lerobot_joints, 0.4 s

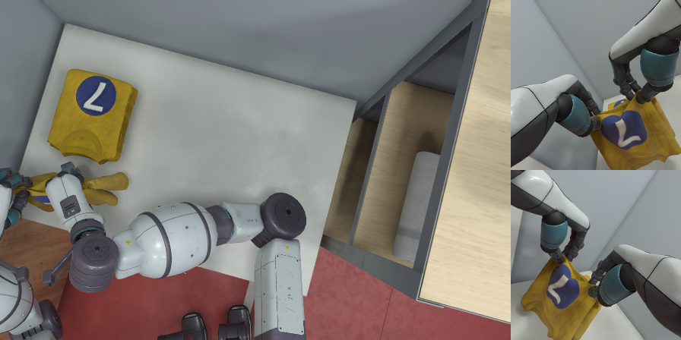R joints 86 13 -55 126 18 -103 56, 637 143 1073, 29 13 -95, 92 25 31, 1, tips 26 48 152, 33 70 154, 6 70 153. L joints 55 20 6 136 31 -105 11, 647 256 1074, 31 -10 -95, -94 12 -32, 3, tips 17 -49 151, 28 -71 154, 5 -73 155. Torso joints 422. Base. Camera 526 -243 2134, 8 -2 -100, -16 -99 0
{"right_j1.pos": 85.5, "right_j2.pos": 12.8, "right_j3.pos": -55.3, "right_j4.pos": 125.6, "right_j5.pos": 18.2, "right_j6.pos": -103.4, "right_j7.pos": 56.0, "right_grip.pos": 1, "right_thumb_x.pos": 25.7, "right_thumb_y.pos": 48.4, "right_thumb_z.pos": 152.0, "right_index_x.pos": 32.5, "right_index_y.pos": 69.9, "right_index_z.pos": 154.2, "right_middle_x.pos": 6.2, "right_middle_y.pos": 69.8, "right_middle_z.pos": 153.2, "left_j1.pos": 55.3, "left_j2.pos": 20.5, "left_j3.pos": 6.3, "left_j4.pos": 136.2, "left_j5.pos": 30.9, "left_j6.pos": -104.8, "left_j7.pos": 11.4, "left_grip.pos": 2, "left_thumb_x.pos": 17.0, "left_thumb_y.pos": -49.0, "left_thumb_z.pos": 151.5, "left_index_x.pos": 27.7, "left_index_y.pos": -71.0, "left_index_z.pos": 154.1, "left_middle_x.pos": 5.0, "left_middle_y.pos": -72.7, "left_middle_z.pos": 154.6, "t1.pos": 421.7, "forward.pos": 0.0, "left.pos": 0.0, "turn_left.pos": 0.0}

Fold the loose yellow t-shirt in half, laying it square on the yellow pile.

{"right_j1.pos": 87.5, "right_j2.pos": 12.5, "right_j3.pos": -58.4, "right_j4.pos": 124.1, "right_j5.pos": 16.6, "right_j6.pos": -105.2, "right_j7.pos": 61.7, "right_grip.pos": 0, "right_thumb_x.pos": 25.5, "right_thumb_y.pos": 77.9, "right_thumb_z.pos": 138.6, "right_index_x.pos": 29.3, "right_index_y.pos": 48.7, "right_index_z.pos": 144.7, "right_middle_x.pos": 6.7, "right_middle_y.pos": 60.7, "right_middle_z.pos": 148.7, "left_j1.pos": 55.2, "left_j2.pos": 23.5, "left_j3.pos": 5.9, "left_j4.pos": 132.5, "left_j5.pos": 36.3, "left_j6.pos": -100.4, "left_j7.pos": 9.0, "left_grip.pos": 0, "left_thumb_x.pos": 25.8, "left_thumb_y.pos": -79.4, "left_thumb_z.pos": 137.9, "left_index_x.pos": 28.7, "left_index_y.pos": -49.9, "left_index_z.pos": 145.1, "left_middle_x.pos": 6.1, "left_middle_y.pos": -60.3, "left_middle_z.pos": 148.5, "t1.pos": 421.7, "forward.pos": 0.0, "left.pos": 0.2, "turn_left.pos": 0.0}
